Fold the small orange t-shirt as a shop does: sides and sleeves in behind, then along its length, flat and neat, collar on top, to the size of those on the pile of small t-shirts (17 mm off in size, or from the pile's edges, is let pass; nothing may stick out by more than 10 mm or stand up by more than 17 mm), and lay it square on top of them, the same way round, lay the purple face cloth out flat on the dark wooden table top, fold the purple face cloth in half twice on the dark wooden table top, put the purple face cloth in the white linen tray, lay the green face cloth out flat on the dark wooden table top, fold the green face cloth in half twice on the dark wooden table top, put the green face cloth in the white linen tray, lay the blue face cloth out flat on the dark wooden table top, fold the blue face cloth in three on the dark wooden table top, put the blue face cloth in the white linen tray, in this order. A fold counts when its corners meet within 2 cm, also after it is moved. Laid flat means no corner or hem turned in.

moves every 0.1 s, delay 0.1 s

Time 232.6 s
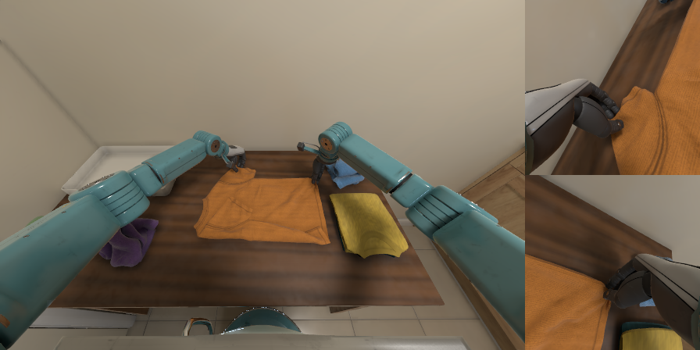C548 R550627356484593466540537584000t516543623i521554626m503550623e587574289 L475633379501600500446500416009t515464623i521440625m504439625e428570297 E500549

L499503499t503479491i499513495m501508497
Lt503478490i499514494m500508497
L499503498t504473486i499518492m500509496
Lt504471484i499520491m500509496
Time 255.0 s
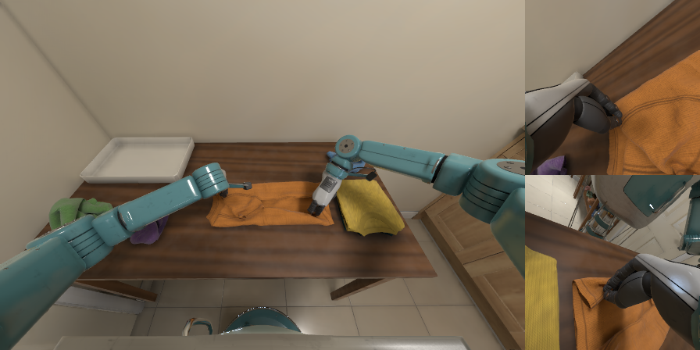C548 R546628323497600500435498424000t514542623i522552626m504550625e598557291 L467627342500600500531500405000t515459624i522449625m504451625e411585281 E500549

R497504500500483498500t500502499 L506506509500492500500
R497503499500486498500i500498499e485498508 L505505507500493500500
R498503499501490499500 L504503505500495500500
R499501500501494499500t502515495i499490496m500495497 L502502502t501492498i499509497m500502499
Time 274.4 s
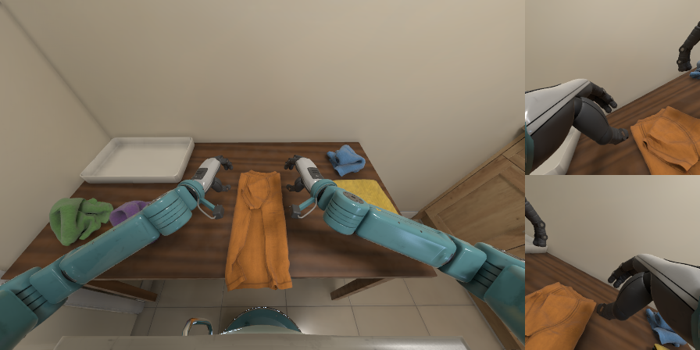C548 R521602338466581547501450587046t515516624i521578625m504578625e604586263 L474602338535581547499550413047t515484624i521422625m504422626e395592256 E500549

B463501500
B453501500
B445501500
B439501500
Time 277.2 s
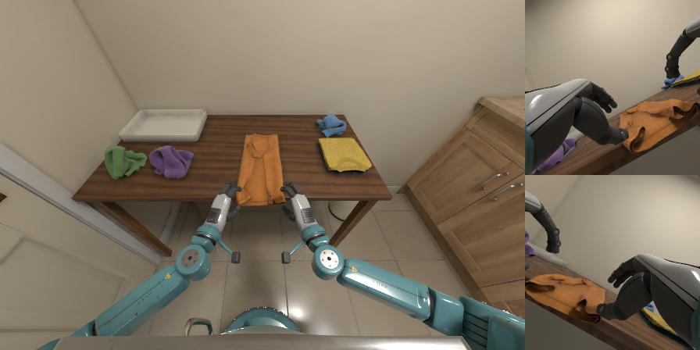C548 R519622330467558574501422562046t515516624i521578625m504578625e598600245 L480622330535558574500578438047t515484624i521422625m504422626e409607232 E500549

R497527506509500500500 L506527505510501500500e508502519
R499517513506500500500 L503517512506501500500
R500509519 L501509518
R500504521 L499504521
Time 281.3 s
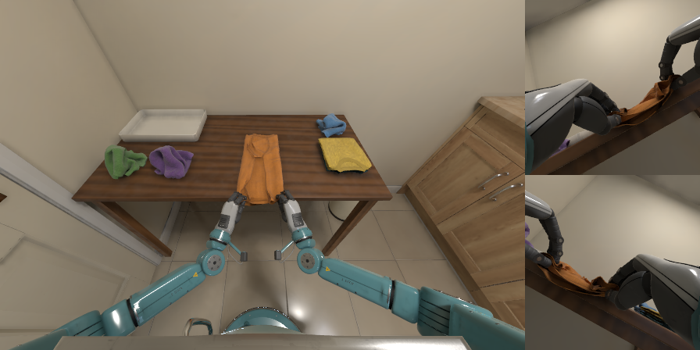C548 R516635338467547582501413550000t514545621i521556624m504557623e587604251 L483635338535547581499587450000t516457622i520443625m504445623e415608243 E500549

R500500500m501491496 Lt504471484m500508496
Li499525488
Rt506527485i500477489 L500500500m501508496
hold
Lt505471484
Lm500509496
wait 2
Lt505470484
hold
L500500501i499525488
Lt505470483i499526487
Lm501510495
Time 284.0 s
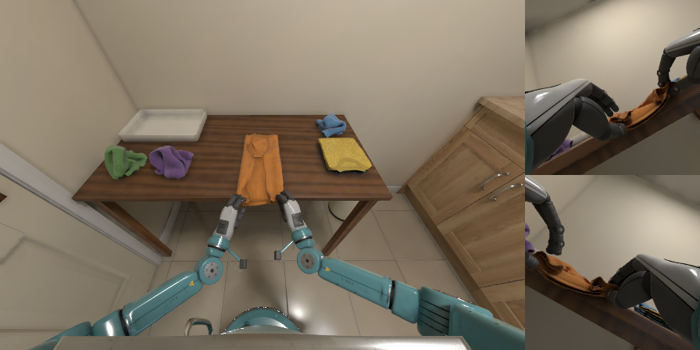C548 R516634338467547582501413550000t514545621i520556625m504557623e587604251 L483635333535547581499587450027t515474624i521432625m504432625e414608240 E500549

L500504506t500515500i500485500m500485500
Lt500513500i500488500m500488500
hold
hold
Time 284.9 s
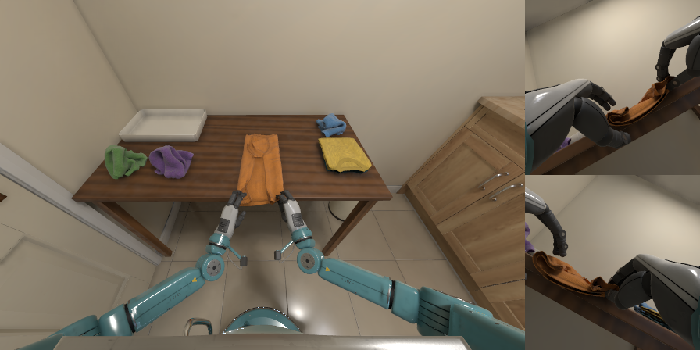C548 R516634338467547582501413550000t514545621i520556625m504557623e587604251 L483636336535547581500586450061t515491624i521416626m504416625e415608242 E500549

L500498519
L500497517t500497500i500502500m500503500
L500493510t500494500i500503500m500502500
L500491503t501485499i500509499m500505499
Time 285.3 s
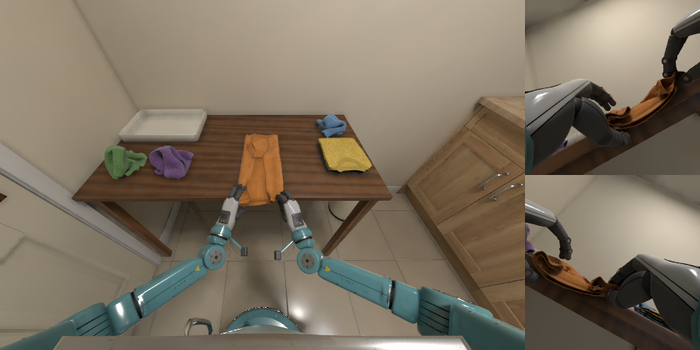C548 R516634338467547582501414550000t514545621i520556625m504557623e587604251 L483635342535547581500587450056t515489624i521417626m504417625e416607246 E500549

L499490499t500496500i500504500m500504500
L499492498t500495500i500504500m500504500
L500495498t501485497i500511499m500508499
Lt500497500i500505500m500504500
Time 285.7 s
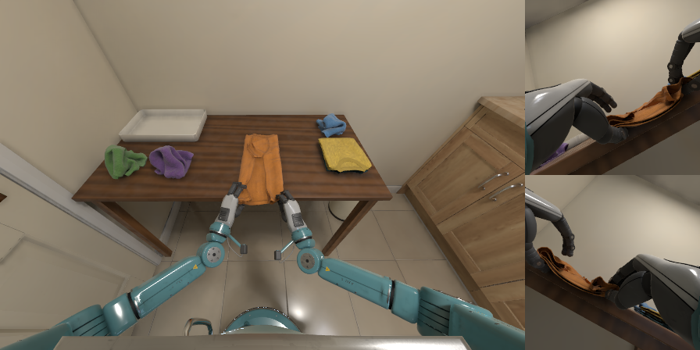C548 R516634338467547582501413550000t514545621i520556625m504557623e587604251 L483631342535547581500586450043t515481624i521423625m504422625e415607245 E500549

L500500498i500503500m500504500
L500502498t500499500i500502500
L500503498t500501500i500501500
L500503499t500497500i500504500m500504500
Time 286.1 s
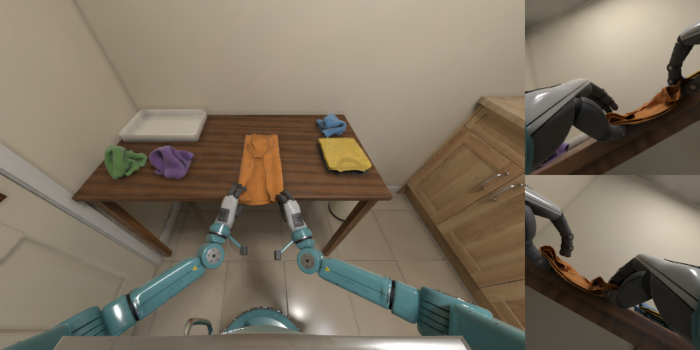C548 R516634338467547582501413550000t514545621i520556625m504557623e587604251 L483632341535547581500586450032t516475624i521430625m504427625e415607244 E500549

L500502498
L500502498i500504500m500504500
L500502498t499497500i500504500m500504500
L500503498t499495500i500504500m500507500
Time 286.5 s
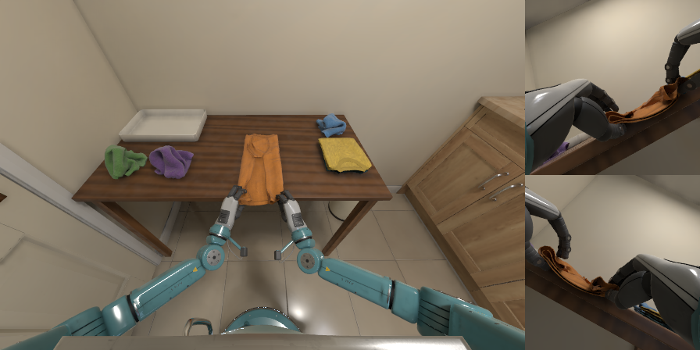C548 R516634338467547582501413550000t514545621i520556625m504557623e587604251 L483633340535547581500587450027t516474624i521434625m504431625e415607244 E500549

Lt500497500i500504500m500504500
L500502498t500495500i500504500m500506500
L500502498t500497500i500504500
Li500504500m500505500
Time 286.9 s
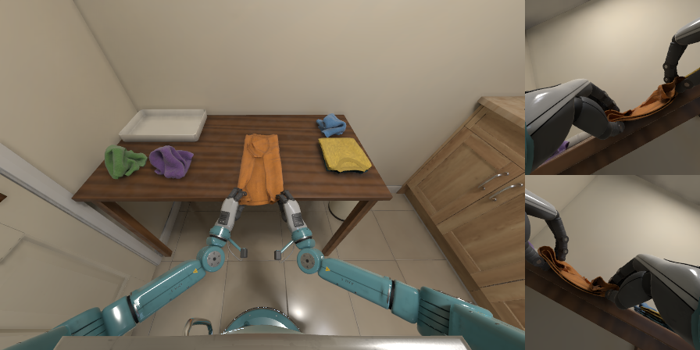C548 R516634338467547582501413550000t514545621i520556625m504557623e587604251 L483633340535547581500586450016t515469624i521439625m504438625e415607244 E500549

L500501499t500497500i500504500m500505500
L500501500i500504500m500505500
Lt500497500i500505500m500505500
Lt500497500i500505500m500505500
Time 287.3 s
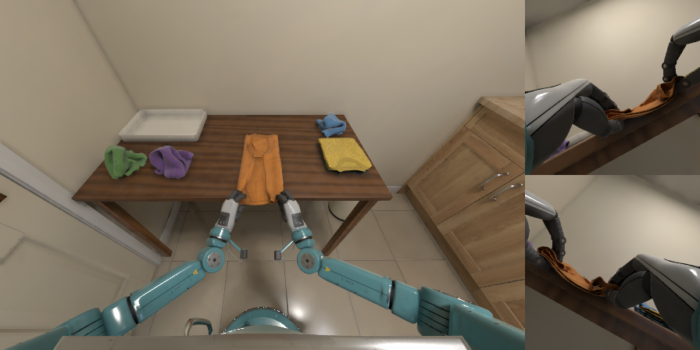C548 R516634338467547582501413550000t514545621i520556625m504557623e587604251 L483634339535547581500586450007t515466624i521443625m504444625e415607244 E500549

L500499500t500497500i500505500m500505500
Lt500496501i500505500m500506500
Lt500495500i500506499m500506499
Lt500493500m500506499
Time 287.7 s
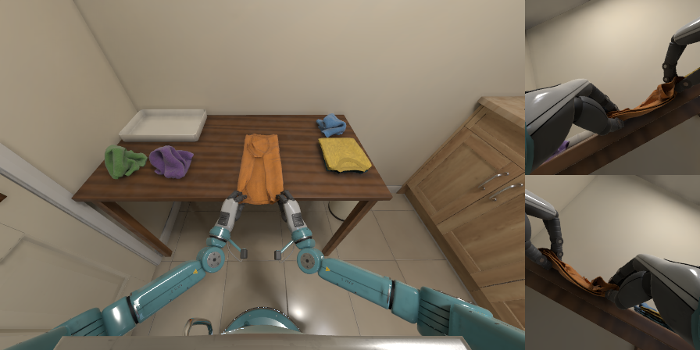C548 R516634338467547582501413550000t514545621i520556625m504557623e587604251 L483634339535547581500587450002t515465625i521448626m504448627e415607244 E500549

Lt501489496i499508497m500506497
L500501500t502473489i498518492m501511494
Lt504461480i496526486m501516491
Lt505458478i497528485m501517491
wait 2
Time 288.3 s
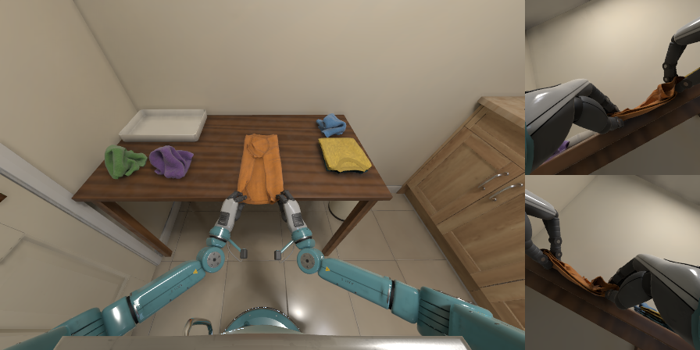C548 R516634338467547582501413550000t514545621i520556625m504557623e587604251 L483634339535547581500587450000t515463625i522449626m505449627e415607244 E500549

L500501500500500500500m501516490
hold
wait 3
R500494502498500500500 L500496501497500500500
R501487505496500500500 L499490503495499500500
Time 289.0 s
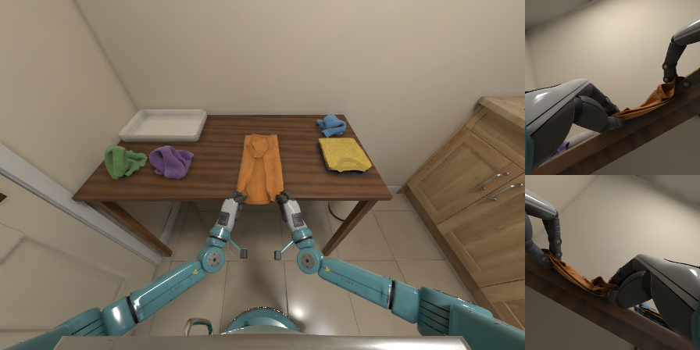C548 R516634338467547582501414550000t514545621i520556625m504557623e587604251 L483633339535547581500587450000t515463625i522449626m503450626e415607243 E500549

R501480508492500500500 L499483505492499500500
R501475510490500500500m501491496 L499478507490500501500i496529484
R501474511489499500500 L499475509489500500500
R500475512489499500500t506528485 L500475512489500500500
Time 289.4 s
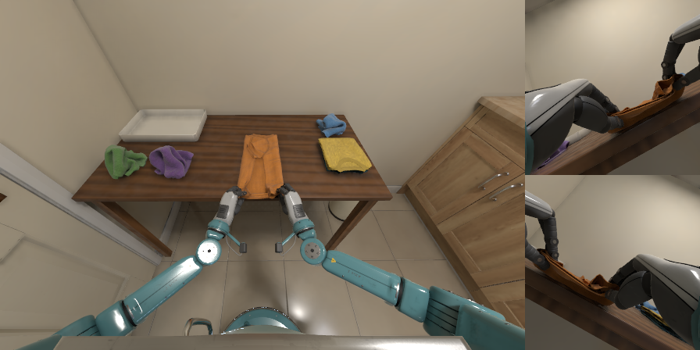C548 R516626342467557575501420560000t514545621i520556625m504557623e591602251 L482626342534557575500580440000t515463625i522449626m503451626e415608240 E500549

R500477513488500500500 L501476513488500500500
R500479513488500500500 L500478514488500500500
R500480514488500500500t506528484i499476489m501490496 L500481514487500500500
R500482514488500500500 L500483514488501500500
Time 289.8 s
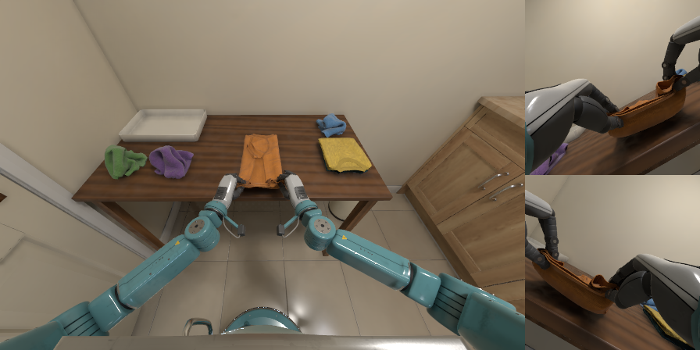C548 R516617346466568565501431573000t514546621i520557625m504557624e594597259 L483617347534568565500569427000t515463625i522449626m503451626e411604251 E500549

R500489509492500500500 L500489509492501500500
Rt505529484i497477488m500489495
hold
Ri497477488
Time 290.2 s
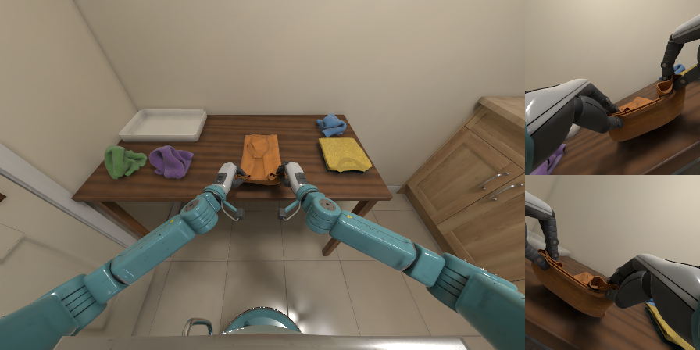C548 R516613349466574558500438579000t515545622i522555625m505557624e595594263 L483614349535574558499562421000t515463625i522449626m503451626e409601257 E500549

hold
Rt506529483
R500499501499500500500t506529483i498476488 L500499501499500500500
R500493507495500500500 L500493507495500500500
R500486514490500500500e502482524 L500486513490500500500
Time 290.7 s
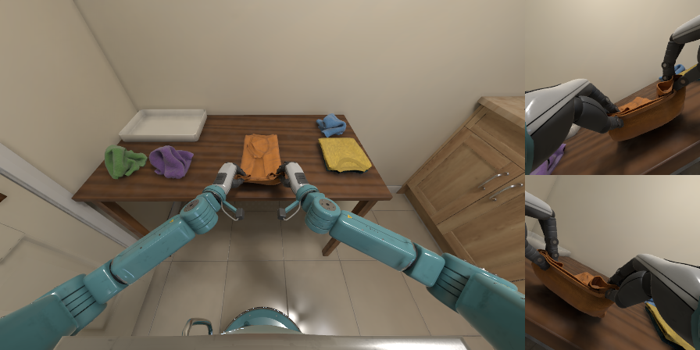C548 R516613349466574558501439579000t514546622i521555625m504557624e595594263 L483613350535574557499561421000t515463625i522449626m503451626e409601257 E500549

R500482518488500500500e501477529 L500482517488500500500
R500482518488500499500e499477528 L500482518488500500500
R500483518488500500500e497477526 L500483519488500500500
R500484519487500500500 L500485519487500500500
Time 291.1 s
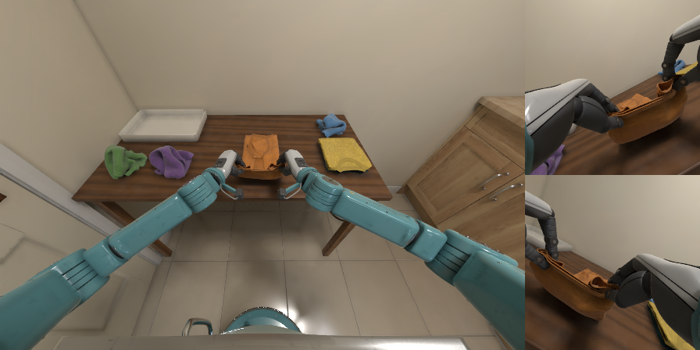C548 R516606356466583544501453588000t514546622i521555625m504557624e595584276 L483606356535583544500547412000t515463625i522449626m503451626e408592272 E500549

R500486520487500500500 L500486520487500500500
R500487521488500500500 L500487521488500500500
R500488522488500500500 L500487522488500500500
R500488523488500500500 L500488523488500500500
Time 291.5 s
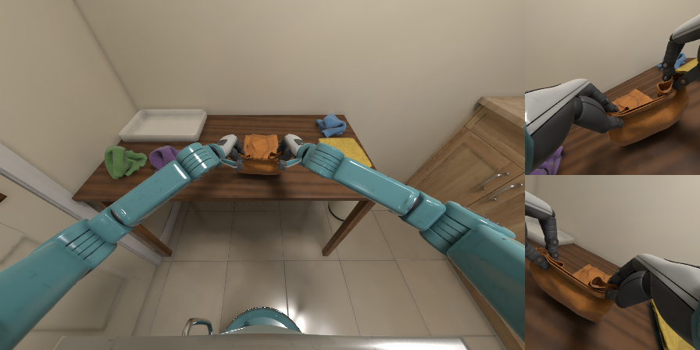C548 R516601364466589529501470595000t514546622i521555625m504557624e591575286 L483601364534590528499530405000t515463625i522449626m503451626e412583283 E500549

R500489524488500500500 L499489524488500500500
R500490525488500500500 L500490525488500500500
R500491526488500500500 L500490526488500500500
R500491525488500500500 L500492526488500500500m502514492
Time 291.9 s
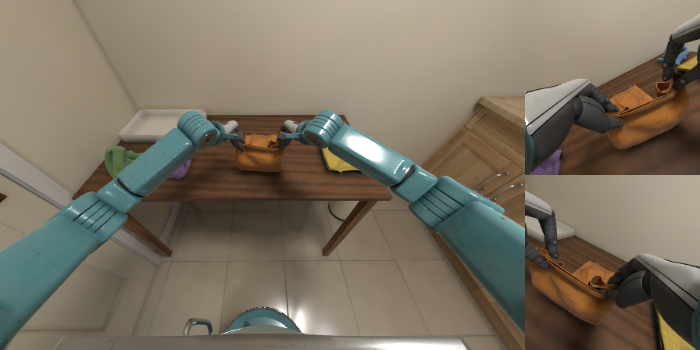C548 R517597374466593513501487599000t514546622i521555625m504557624e584566294 L483597374534593512499513401000t515463625i522449626m503452626e419574293 E500549

R499493521490500500500 L500494522490500500500
R500496516493500500500 L500496516493500500500
R500498508 L500497508
hold
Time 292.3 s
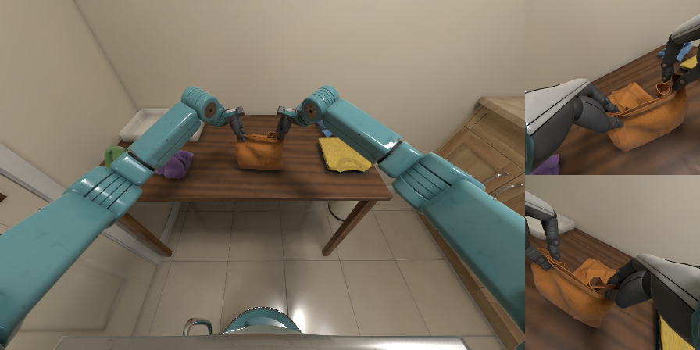C548 R516594381465594500500500600000t514546622i521555625m504557624e576560298 L483595381534594499499500400000t515463625i522449626m504452626e427566298 E500549

R500500500
hold
hold
hold
hold
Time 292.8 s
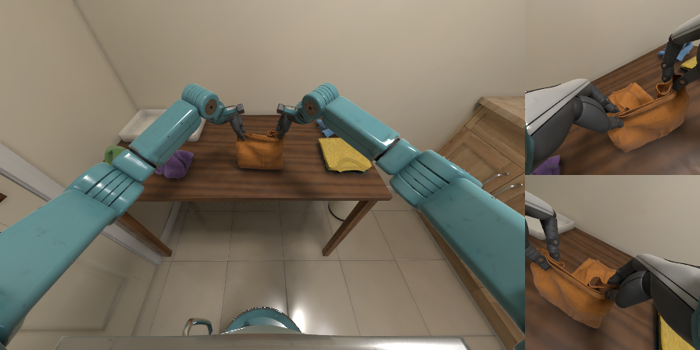C548 R516594382466594500500500600000t514546622i521555625m504557624e576560298 L483594382534594500499500400000t515463625i522449626m504452626e426566298 E500549

B501500500
R500500498 L500500498 B502500500
R500500497 L500500497 B503500500
R501500496 L500500496 B504500500
R500500495 L500500496 B504500500
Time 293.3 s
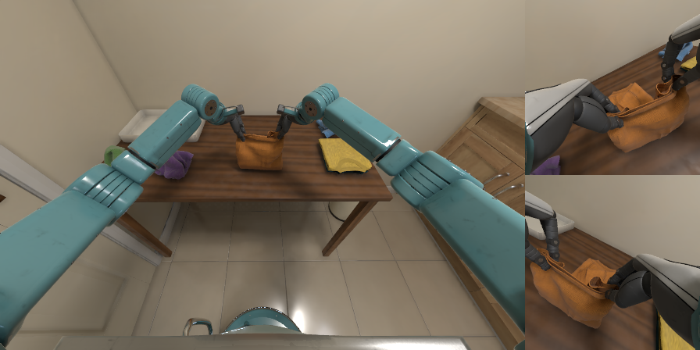C548 R516594380466594501500499600000t514546622i521555625m504557624e577561298 L483594381534594500499500400000t515463625i522449626m504452626e426567298 E500549

R500501495 L500500495 B505500500
R500500493 L499500493 B507500500
R500500492 L499500492 B508500500
R500500492 L500501492 B508500500
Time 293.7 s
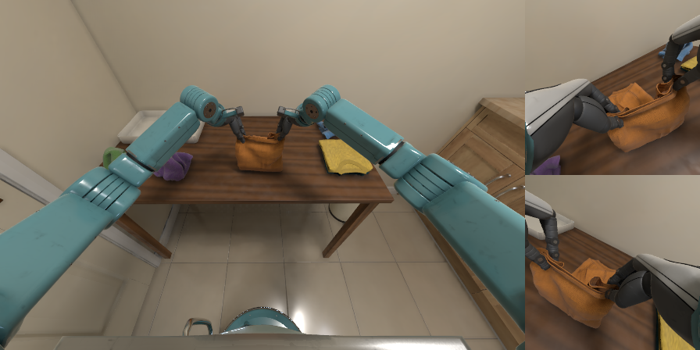C548 R516594378466594501501500600000t514546622i521555625m504557624e578562297 L483594378534594500499500400000t515463625i522449626m504452626e424568297 E500549

R500500491e508499498 L501500490 B509500500
R500500489 L500500489 B510500500
R500500489499500500500 L500500489e491502497 B511500501
R500501488 L500501488 B512500501
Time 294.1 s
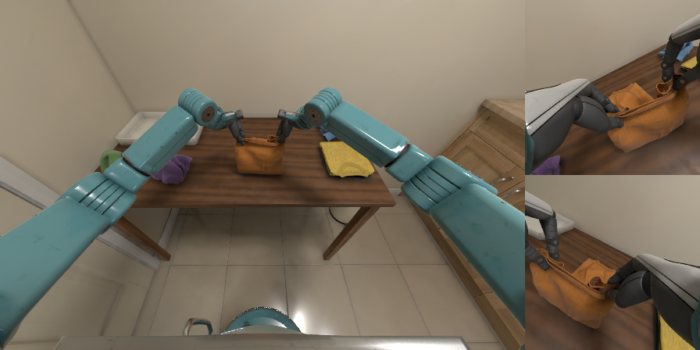C548 R516594373466594500501500600000t514546622i521555625m504557624e582562296 L483595374534594500499500400000t515463625i522449626m504452626e421570295 E500549

R500500487 L500500487 B513500500
R501500486 L500501486 B513500500
R500500485 L500500486 B513500500
R500500485 L500500485 B514500500
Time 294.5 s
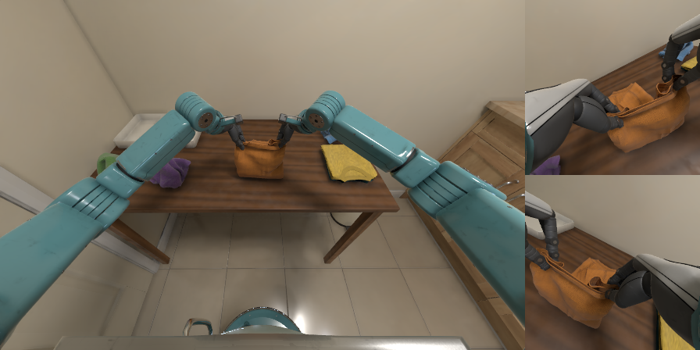C548 R516594367466594500501500600000t514546622i521555625m504557624e586564294 L483594368534594500499500400000t515463625i522449626m504452626e417572293 E500549

R500500485 L500500485 B515500500
R500500484 L500500485 B516500500
R500500484 L500500484 B516500500
R500500483 L500500483 B516500501
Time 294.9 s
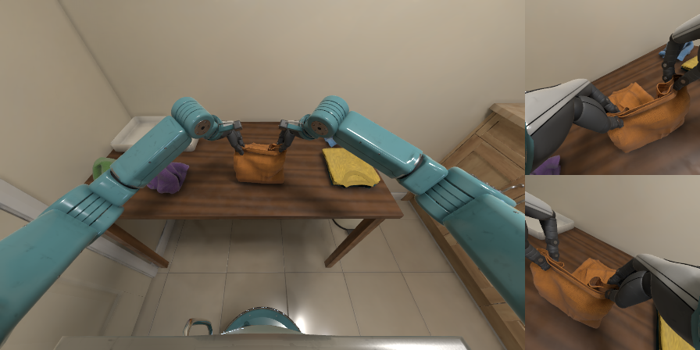C548 R516594361466594500501500600000t514546622i521555625m504557624e589566292 L483594361534594500499500400000t515463625i522449626m504452626e414574290 E500549

R500500483 L500500482 B516500501
R500500483 L500500482 B517500500
R500500482 L501500483 B517500500
R500500482 L501501483 B517500500
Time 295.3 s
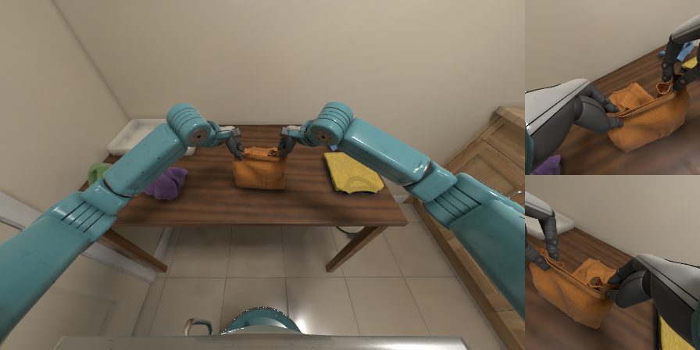C548 R516594354465594500501500600000t514546622i521555625m504557624e592567289 L483594354534594500499500400000t515463625i522449626m504452626e412577288 E500549

R500500482 L500500482 B517500500
R500500482e508500495 L499499482 B517500500
R501500482e508499495 L500500482 B517500501
R500500482e507501495 L500500482 B517500501
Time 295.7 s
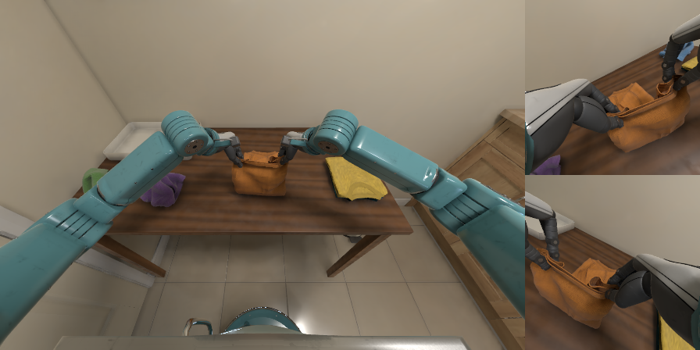C548 R516594346466594500501500600000t514546622i521555625m504557624e596568287 L483594346534594500499500400000t515463625i522449626m504452626e409579285 E500549

R500500483e505503496 L500500482 B517500500
R500501483e505502496 L500501483 B517500500
R500500484 L501500483 B516500500
R500500484 L500500484 B516500500
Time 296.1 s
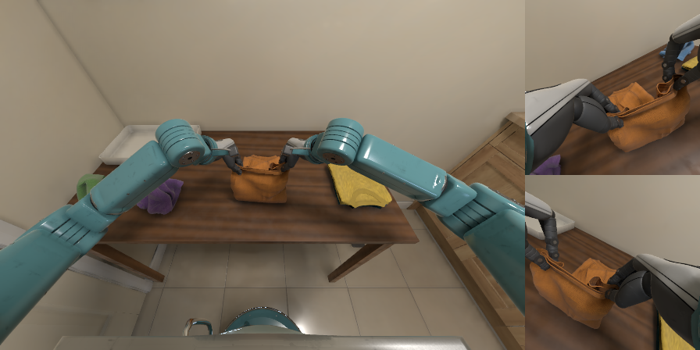C548 R516594339466594500501500600000t514546622i521555625m504557624e598569285 L483594339534594500499500400000t515463625i522449626m504452626e407580283 E500549

R500500483 L500500484 B515500500
R500500484 L500500485e495500497 B515500501
R500500485 L500500485 B515500501
R500500486 L500500485 B514500500
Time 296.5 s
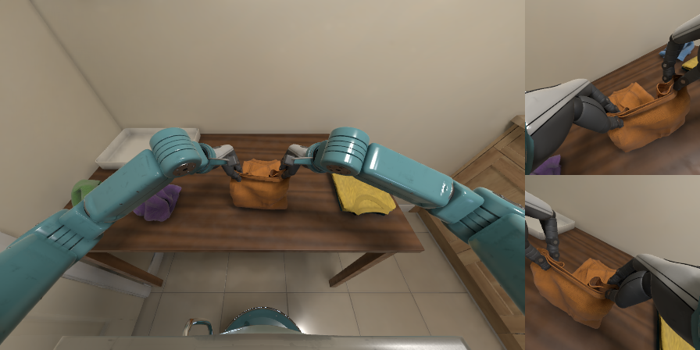C548 R516594332466594500501500600000t514546622i521555625m504557624e599570284 L483594333534594500499500400000t515463625i522449626m504452626e405581281 E500549

R500500487 L500500486 B513500500
R501500487 L501500487 B512500500
R500500487 L500500488 B512500500
R500500488 L500500489 B511500500
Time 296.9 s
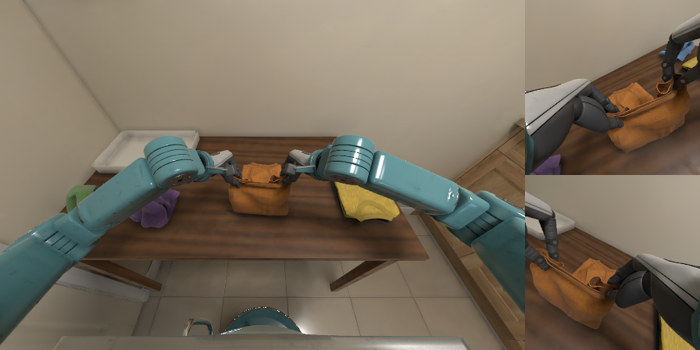C548 R516594327465594500501500600000t514546622i521555625m504557624e601571282 L483595327534594500499500400000t515463625i522449626m504452626e404582279 E500549

R500500490 L500500489 B510500500
R500500490 L500500490 B509500500
R500500491 L500500491 B509500500
R500500492 L500500492 B508500500
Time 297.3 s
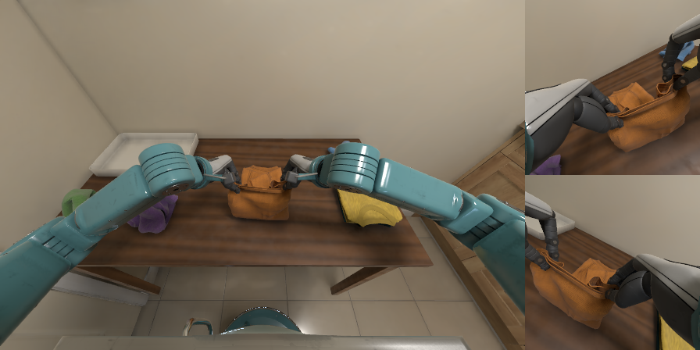C548 R516594323465594500501500600000t514546622i521555625m504557624e601571281 L483594323534594500499500400000t515463625i522449626m504452626e403583278 E500549

R500500493 L500500493 B506500500
R500500494 L500500494 B505500500
R500500495 L500500495 B505500500
R500501497 L500500497 B504500500
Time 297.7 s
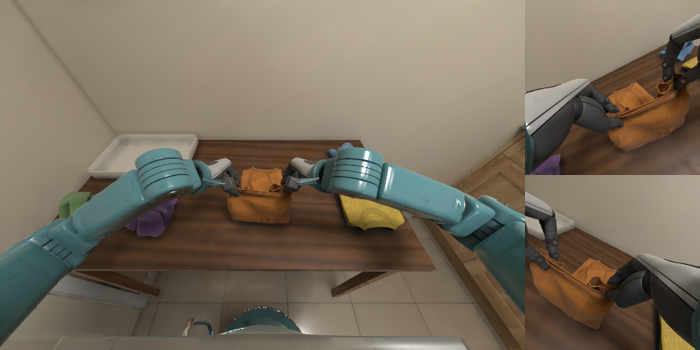C548 R516594320466594500501500600000t514546622i521555625m504557624e601572281 L483594320534594500499500400000t515463625i522449626m504452626e403583278 E500549

R500500498 L500500498 B503500500
R500500497
L500500499
R500500500
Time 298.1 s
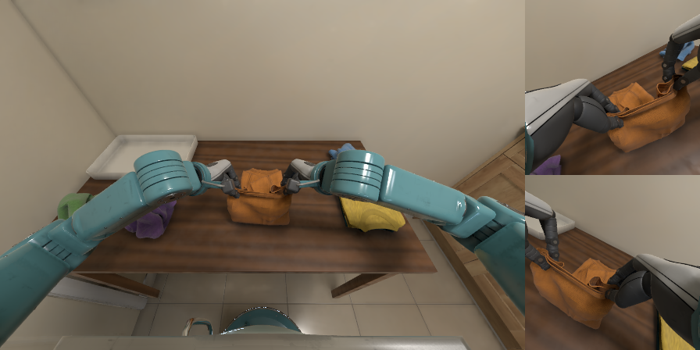C548 R516594319466594500501500600000t514546622i521555625m504557624e601572281 L483594320534594500499500400000t515463625i522449626m504452626e403583277 E500549

hold
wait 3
B505500500
B518500499
B532501498
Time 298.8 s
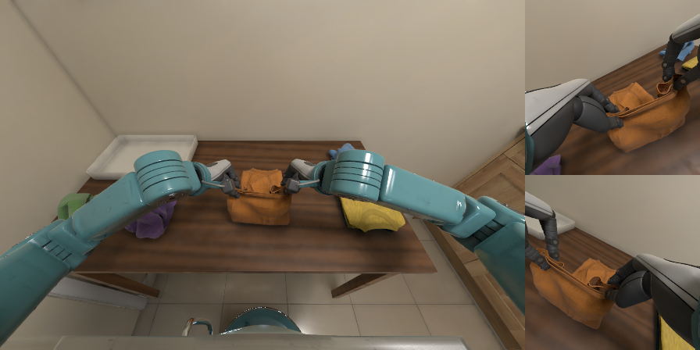C548 R516594320466594500501500600000t514546622i521555625m504557624e601572281 L483594320534594500499500400000t515463625i522449626m504452626e403583278 E500549

B540501497
B537501498
B524500499
hold
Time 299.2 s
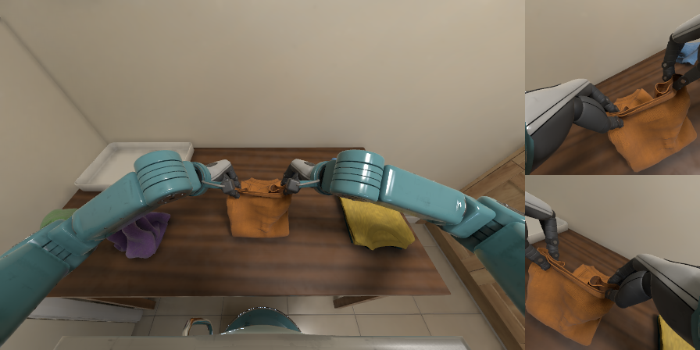C548 R516594319466594500501501600000t514546622i521555625m504557624e601572281 L483595319534594499499500400000t515463625i522449626m504452626e403583277 E500549

hold
hold
hold
hold
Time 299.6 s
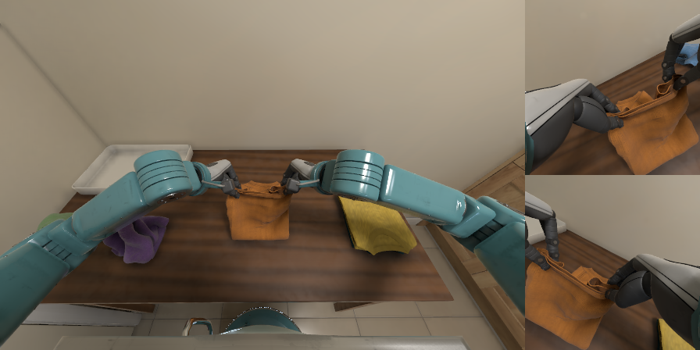C548 R516594319466594500501500600000t514546622i521555625m504557624e601572281 L483594320534594500499500400000t515463625i522449626m504452626e403583278 E500549

hold
hold
hold
hold
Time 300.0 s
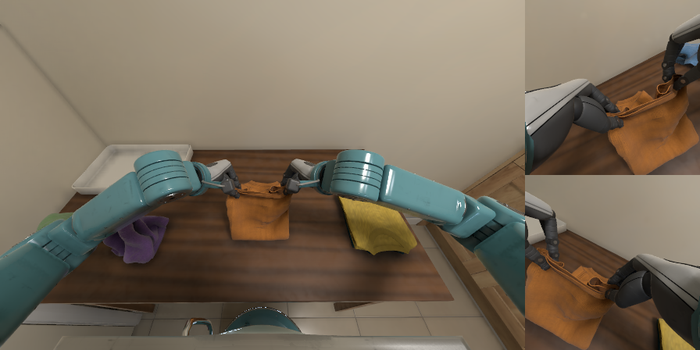C548 R516594319466594500501500600000t514546622i521555625m504557624e601572281 L483594320534594500499500400000t515463625i522449626m504452626e403583277 E500549

hold
hold
R500501504498500500500 L500501503498500500500
R500503508495500500500 L500503507495500500500
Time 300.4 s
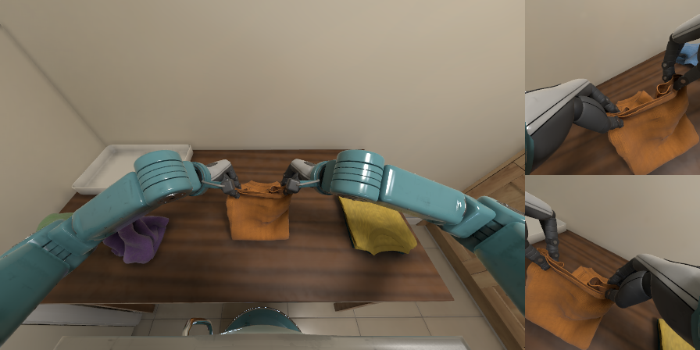C548 R516594319466594500501501600000t514546622i521555625m504557624e601572281 L483595320534594500499500400000t515463625i522449626m504452626e403583277 E500549

R501505512492500500500 L500505511492500500500
R501507515490500500500 L501507514490500500500
R501509517489500500500 L501509516488500500500
R501510518488500500500 L500511516488500500500
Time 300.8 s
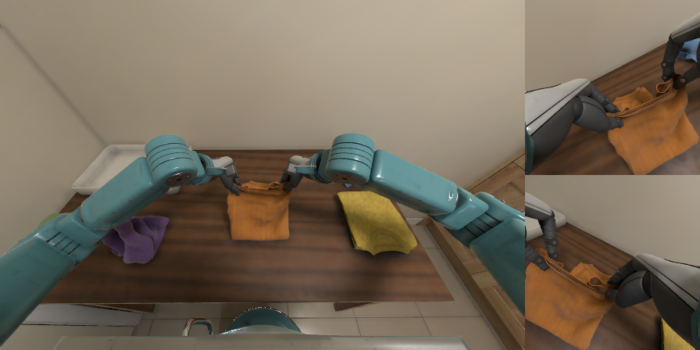C548 R517597325466593486501515599000t514546622i521555625m504557624e599571283 L483598325534593486499485401000t515463625i522449626m504452626e406582281 E500549

R501511518488500500500 L500511516489500500500
R500512518489500500500 L500512516489500500500
R500513517489500500500 L500513516489500500500
R501514517489500500500 L500515516489499500500
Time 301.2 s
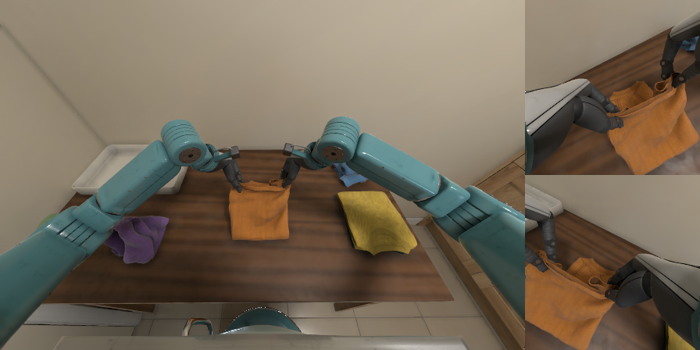C548 R517602332465589470500532595000t514546622i521555625m504557624e595570286 L483603331534589470499469405000t515463625i522449626m504452626e410581284 E500549

R501516518489500500500 L501517516489499500500
R501518518489500500500 L500518517489500500500
R500519517489500500500 L500519517489500500500
R500520517489500499500 L500520516488500500500
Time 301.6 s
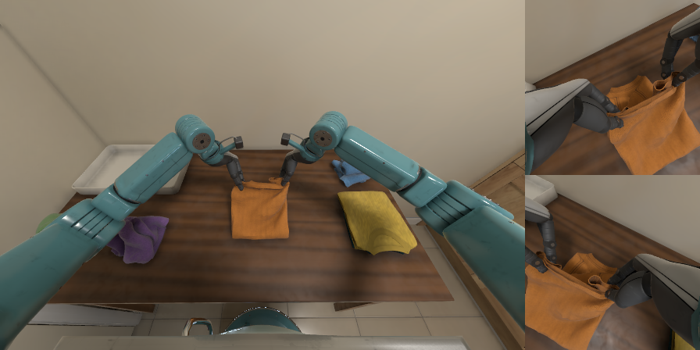C548 R517608338465584458500545589000t514546622i521555625m504557624e590571289 L483609337534584458499455411000t515463625i522449626m504452626e414580287 E500549

R500521516489501499500 L500520515489500500500
R500521515490501500500 L500520514490500500500
R500522514490500500500 L500520513490500500500
R500521513491500500500 L500520512491500500500
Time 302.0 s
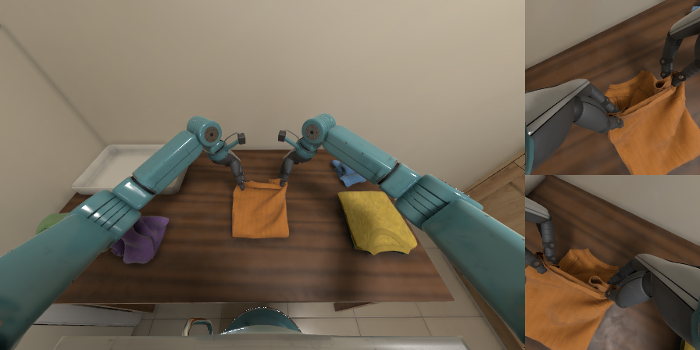C548 R517618345465575443500560580000t514546622i521555625m504557624e578570294 L483618343534575443499440420000t515463625i522449626m504452626e424577292 E500549

R500518511493500500500 L500517509493499500500
R501514507495500500500 L500513506495499500500
R501507503 L500507503497500500500
R500502501
